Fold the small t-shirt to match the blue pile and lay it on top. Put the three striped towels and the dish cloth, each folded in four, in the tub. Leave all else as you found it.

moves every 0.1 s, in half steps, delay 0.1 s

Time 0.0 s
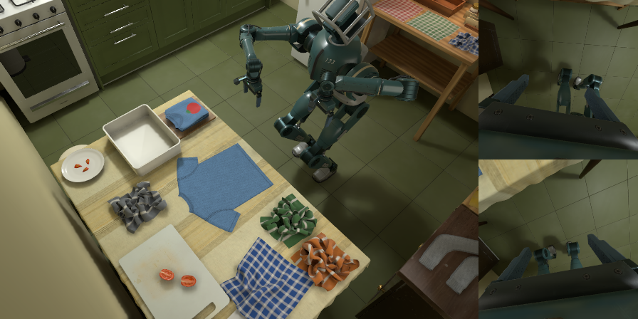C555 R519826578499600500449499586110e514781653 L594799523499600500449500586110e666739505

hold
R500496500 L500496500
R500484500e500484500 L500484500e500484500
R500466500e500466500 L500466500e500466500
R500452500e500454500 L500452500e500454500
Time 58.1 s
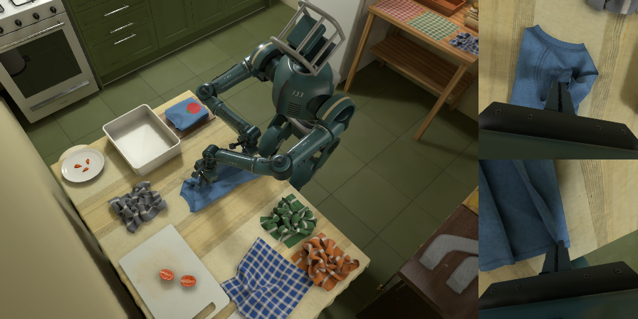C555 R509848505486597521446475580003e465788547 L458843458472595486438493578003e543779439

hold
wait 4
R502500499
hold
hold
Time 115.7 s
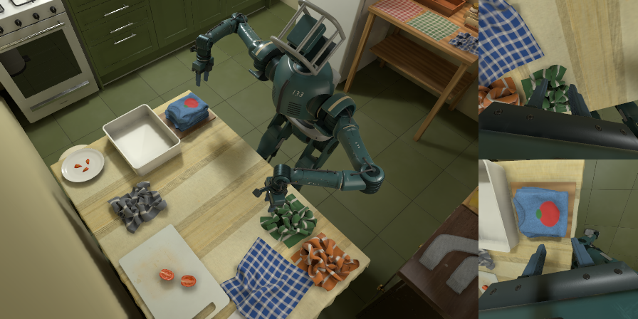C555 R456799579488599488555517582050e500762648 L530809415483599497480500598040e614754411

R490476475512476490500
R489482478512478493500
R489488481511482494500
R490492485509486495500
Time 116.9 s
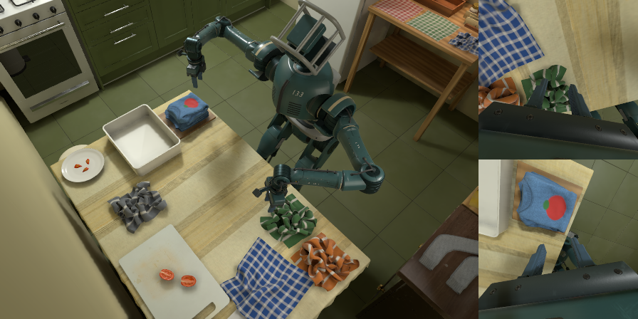C555 R452792570500600500530500595046e481759636 L530809414483599497482500598044e615754411

R531506422495468507500 L513500479502520499500
R535508417494464508500 L513502479500522497500
R535508417494464508500 L515502480500522497500
R533510415492466506500 L515500480502520499500
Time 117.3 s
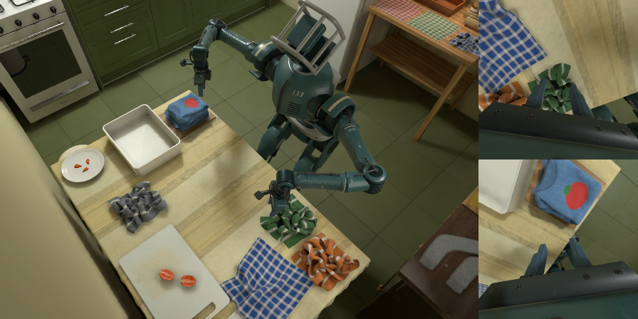C555 R459793554495600495508505600044e473758628 L533809410484599499496500600044e617755411

R535510414492466506500 L515500480502520499500
R536512415494464508500 L515500480499522498500
R538512414494464508500e463490427 L513500481499522498500
R538514414492466506500e467490423 L513500481500522497500
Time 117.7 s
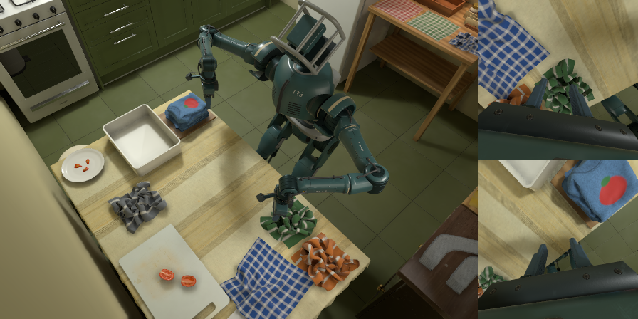C555 R466796536492599489481509598044e463758615 L536809406485599502512500599044e619756411

R538512414492466506500 L512500483502520499500
R539514413492464506500 L512500483502520499500
R539516413492466506500 L512502483500522497500
R541516411492466506500 L514502483500522497500
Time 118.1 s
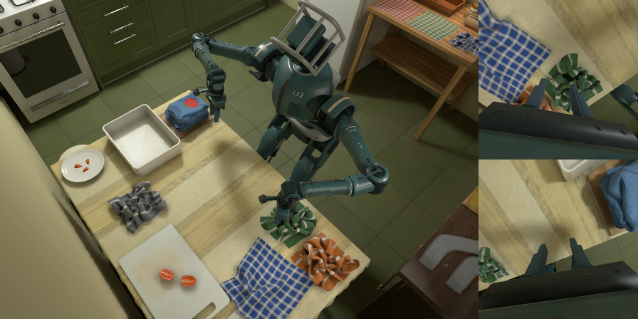C555 R474799517490598482456512589044e456757597 L538809402487599504527500596044e620757412

R541518409495466507500 L514504486502520499500
R541520409494466508500 L516506484502520499500
R541522409492466506500e503506409 L514510486499520498500
R541526409492466506500e506506414 L515512487499520498500
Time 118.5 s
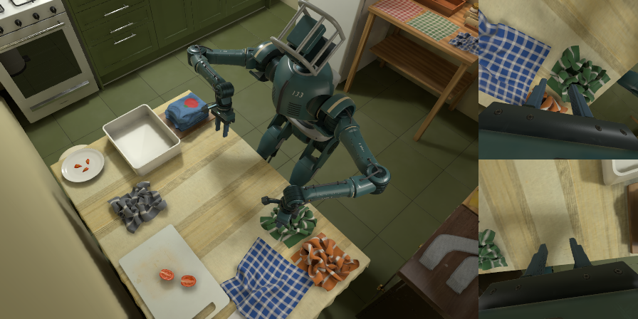C555 R483802498490597476435512575044e454759577 L541810398489599506542499591044e621757412

R541526409492468506500 L517514489500520497500
R542526410492468506500 L517516489502520499500
R542528410494468508500 L517518489502520499500
R544530412494468508500 L517516489500520497500
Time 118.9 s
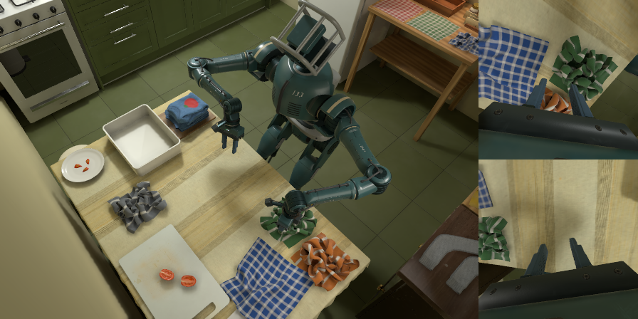C555 R491807480492595470420512558044e456761558 L544813396492599507553499585044e622758412

R545530410494468505500 L516518492500520497500
R543530415494468505500e532514432 L515518493500520500500
R548532413492468506500e538512430 L515518493500520500500e507496502
R549530415492472506500 L513518494502516499500e500496500
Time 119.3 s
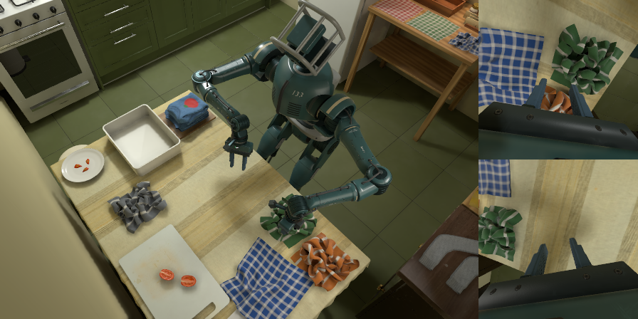C555 R500814461495594465408509537044e463765542 L548817394494599508565498576044e623759412

R550530417494474505500 L512518495500514497500
R552528418495480504500 L512518495499512498500
R553526417497486503500 L512516495500510500500
R556526417497490503500 L510516497500508500500
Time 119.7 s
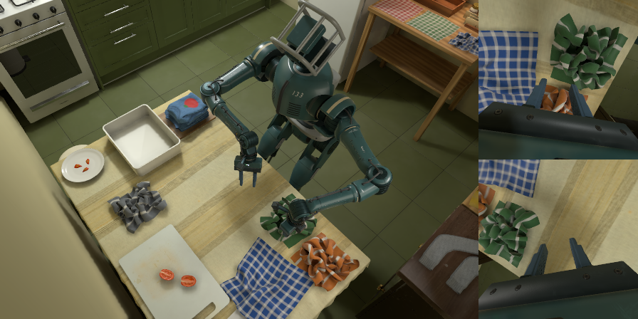C555 R512821441499592460401506516044e473769527 L551821392496600509575497567044e624759413

R554530418497490503500 L510518497500506500500
R551536424497488503500e577518446 L510526499500506500500
R547548432497486503500e578520453 L509534498502508499500
R531558456497490503500 L506546498502508499500
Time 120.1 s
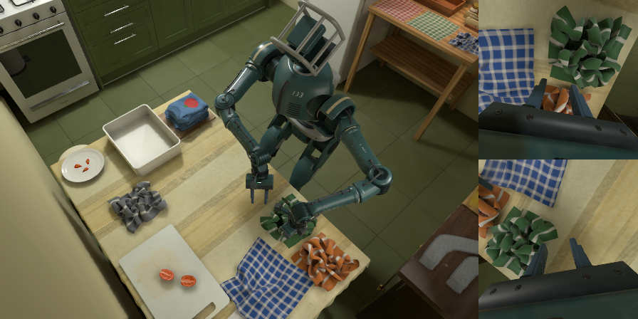C555 R524828424501591459400504507044e489773513 L553825392497600509578497562044e625760413

R512564480498494501500 L503556500
R499556496 L501552502
R499538498 L500538500
R500520500 L500520500
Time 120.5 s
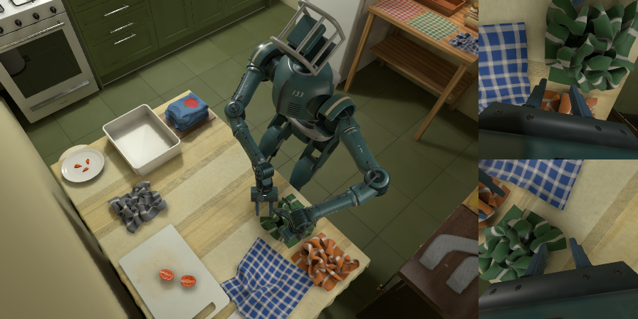C555 R528840418502591458400503501044e498779510 L554836391498600510580496560044e623762412

R498508501
hold
hold
R500504500 L500508500
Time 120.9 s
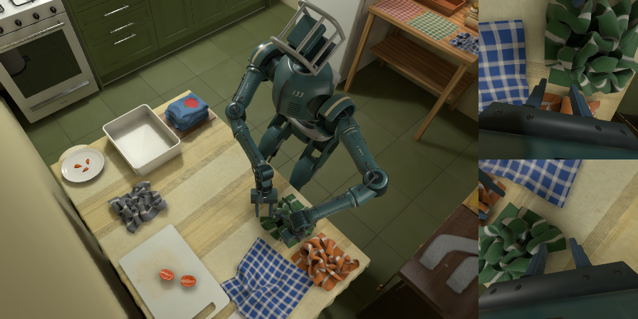C555 R528843418502591458400503501044e499781510 L554838391497600510580496560044e623763412

R500512500 L502518499
R500518500 L502526499
R501522502 L500530497
R501524502 L502534499
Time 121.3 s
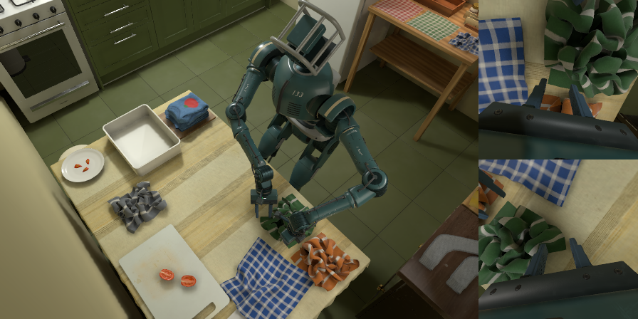C555 R528844418502591458400503501044e499782510 L554841391497600510580496560044e622764412

R500524500 L502534499
R500520500 L502530499
R501518502 L500524497
R500512500 L500518500
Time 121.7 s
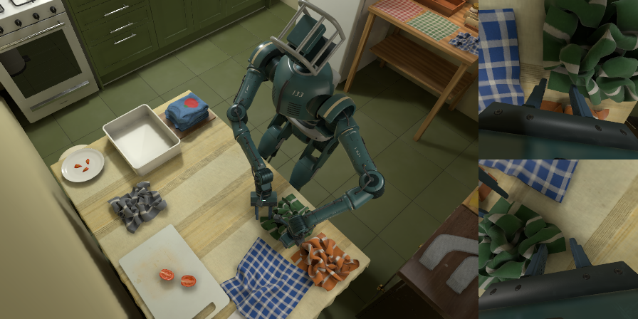C555 R528849418502591458400503501044e501784510 L554848391497599510580496560044e620766412

R500508500 L500514500
R500506500
hold
hold
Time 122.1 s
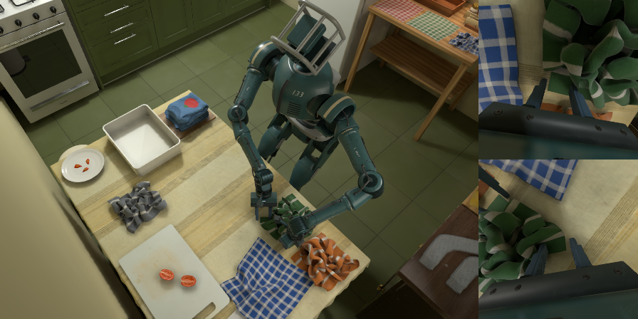C555 R528851418502591458400503501044e501785510 L554850391497600509580497560044e620767412

R500506500502500499494 L500510500502502499494
L500508500
R500506500502500499494 L504508502502500496494
R502506499500500500494
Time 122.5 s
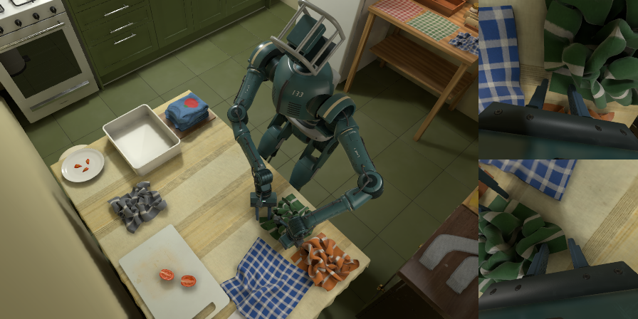C555 R528851418502591458400503501038e501785510 L553850390497600508581498559034e620767412

L505508503502500499494
R497506500500500500494
L507508505503500497494
R496508501500500500494
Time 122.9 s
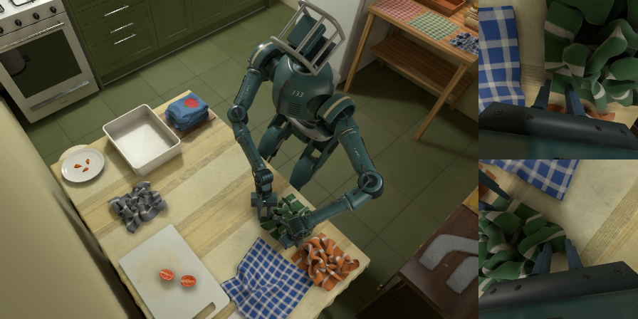C555 R529851418503590457400503501027e501785510 L553850390496600508580498559024e620767412

L504508502503500497494
R493508501501502502494
L504508502502500499494
R493508501501500502494
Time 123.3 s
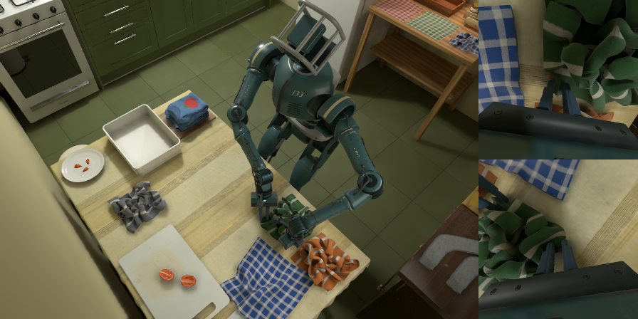C555 R529851418503590457400504501015e501786510 L554850390497600509581497559013e620767412

L501508502502500499496
R493508501501502502497
L499508498500500500497
R496508501503500500497
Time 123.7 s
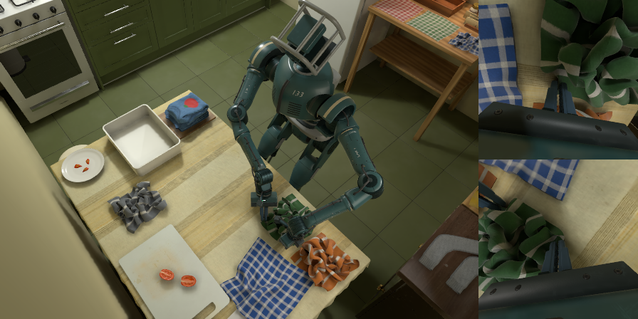C555 R529851418503590457400504501004e500786510 L554850391498600509581496559003e620767412

hold
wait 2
R497508500
R497508500501500502504
hold
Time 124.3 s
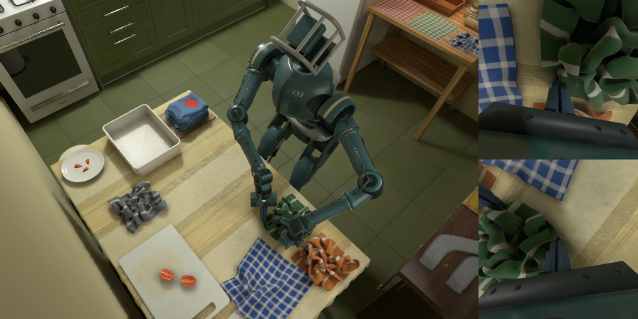C555 R528851418503590457400504501002e501786510 L554850391498600509581496559002e620767412

hold
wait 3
R498488504 L499490498
R499466508e479474499 L500470500
R499442511 L500446503e514478501
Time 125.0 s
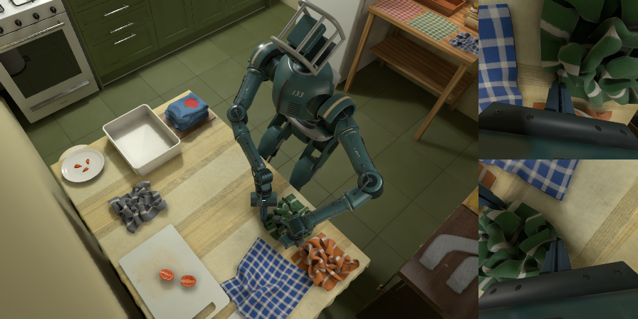C555 R528850419503590457400503501002e500785511 L554850391498600509581496559002e620767412

R501428517 L499430506
R498422520 L498426507
R495424522 L501428507
R492424522501494502500 L498428507501498504500
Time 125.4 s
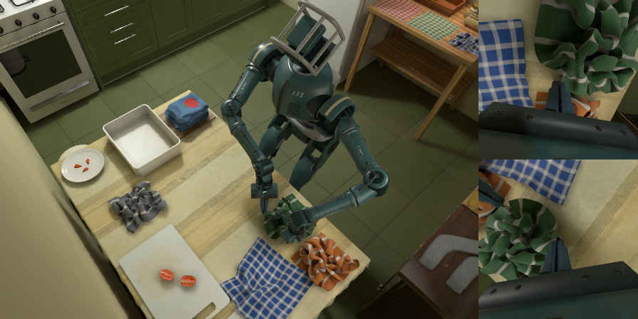C555 R528838421503590457400503501002e493777512 L554838391498600509581497559002e624762412

R489426525501486504500 L495428509501498507500
R489428527501482507500e469456516 L493428511501496507500
R487430531501480507500e467452520 L493430514499496508500
R484432534501480507500 L490430516501498510500
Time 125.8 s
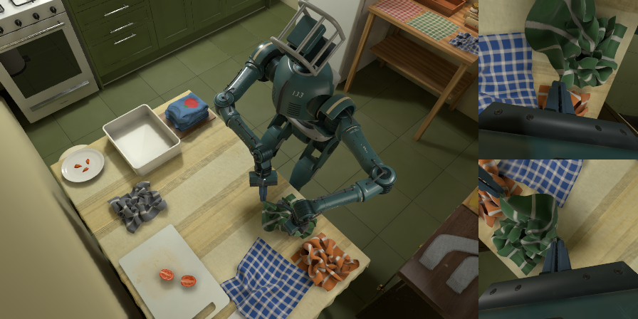C555 R526820427503591458400500493002e486768515 L554821394494599509580500561002e628760414

R481432537501480507500 L488430517501498510500
R479434538501480507500 L488434517501496510500
R479434538501480507500 L485434520501496510500
R477436538502482506500 L483436520499498508500
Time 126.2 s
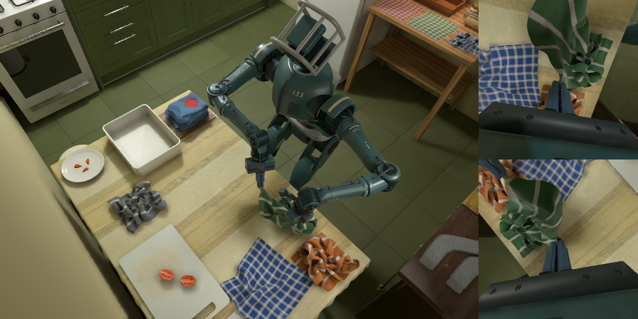C555 R523805435505591459403495478002e479760520 L552806397486599508578506562002e631758415

R472436539501482507500 L478436521498498507500
R468438537501484507500 L474438522498498507500
R466440534501486507500 L471440521498500507500
R460442530501486507500e478466534 L467442523497500505500e476476494
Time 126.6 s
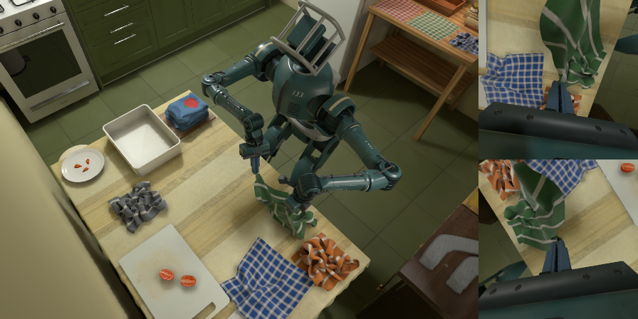C555 R517791443505591460407490466002e473753527 L548792402480598507577511563002e630756415

R456442531501486507500 L462442524498498504500
R452444532499486506500 L458444525498498504500
R450448531499486506500 L454448523498498507500
R446454532501486507500 L450452524498500507500
